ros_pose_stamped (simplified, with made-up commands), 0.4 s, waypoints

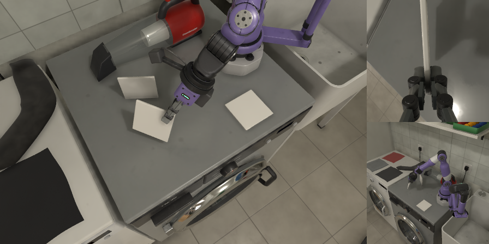R 304 -134 107, 28 -45 -84, -93 9 -36, 5. Camera 573 -28 615, -45 -12 -88, -22 98 -2
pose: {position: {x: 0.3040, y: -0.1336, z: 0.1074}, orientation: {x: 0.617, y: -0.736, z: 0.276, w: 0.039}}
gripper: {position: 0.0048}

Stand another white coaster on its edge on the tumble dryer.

pose: {position: {x: 0.2949, y: -0.2006, z: 0.1072}, orientation: {x: 0.750, y: -0.636, z: 0.160, w: 0.085}}
gripper: {position: 0.0000}
